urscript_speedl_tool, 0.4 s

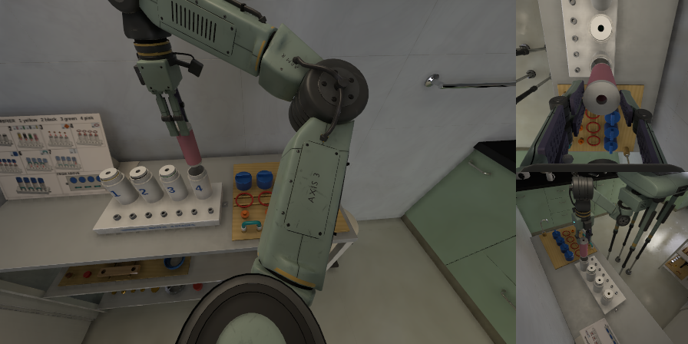R -201 227 407, 1 100 0, -9 0 100, 45. Base. Head -5 45. Camera 548, 0 71 71, 100 0 0

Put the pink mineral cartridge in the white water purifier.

speedl(in_tool([0.006, -0.003, 0.027, 0.00, 0.00, 0.00]), a=5)
rq_move(179)
set_base([0.000, 0.000, 0.000])
set_head([0.00, 0.00])
